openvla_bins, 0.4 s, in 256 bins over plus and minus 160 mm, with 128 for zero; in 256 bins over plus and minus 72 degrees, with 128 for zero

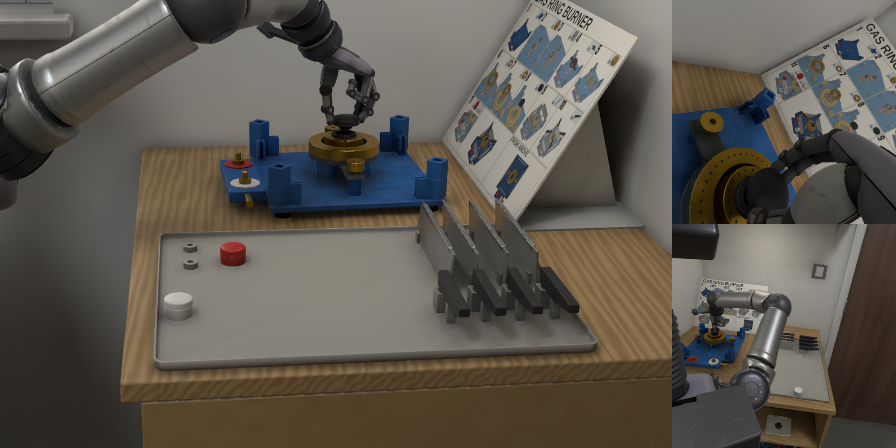R 15 -159 1639, -2 93 36, 86 -17 49, 34, tips 13 15 104, 20 61 106, 5 61 105, -8 36 46. Base. Camera 549, 2 -93 -36

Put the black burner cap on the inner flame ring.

126 130 130 128 128 128 61 128 128 128 128 128 128 128 128 128 128 128 128 128 128 128
